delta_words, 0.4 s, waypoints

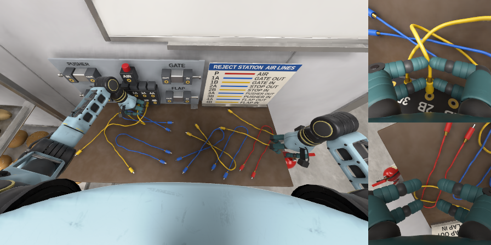R 391 544 163, 0 100 0, -95 0 31, 20, tips 19 -18 109, 19 18 109, -19 18 109, -19 -18 109. L -237 620 391, 31 95 2, -95 31 2, 0, tips 19 7 107, 19 -9 108, -19 -11 108, -19 12 107. Base. Head 1 62. Camera 675, 0 88 47, 100 0 0

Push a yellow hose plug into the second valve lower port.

R right 0 open 1t500499499i500500500m500500500r500500500 L right 1 down 1 away 13 tipaway 0t500489491i500517484m500517486r500484486 B500500500
